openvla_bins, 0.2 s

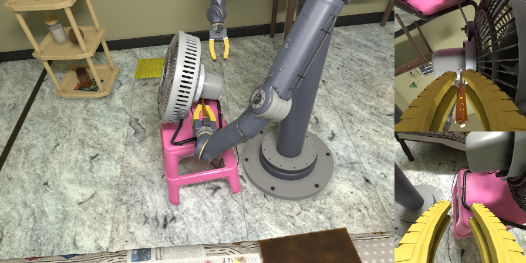R 117 -369 1563, 8 100 -3, -100 8 6, 35. L 24 -100 1336, -5 -72 69, -98 -9 -16, 9. Camera 1589, -10 -66 -74

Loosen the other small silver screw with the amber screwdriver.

128 128 128 128 128 128 78 128 128 129 128 128 128 0
